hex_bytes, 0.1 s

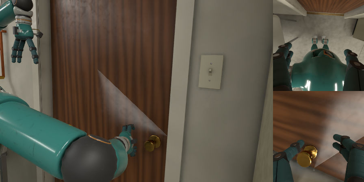R -3 339 789, 24 24 94, -25 -92 30, 73, tips 0 -45 145, 12 44 146, -12 44 146. L -482 2 795, 0 100 0, 87 0 -50, 126, tips 0 75 145, 12 -74 147, -12 -74 147. Camera 1217, 1 15 99, 100 -4 0

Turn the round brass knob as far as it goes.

7E07B17BE7B17398516BB800800800800800800800800800800800800800800800000800800800800800800800800800
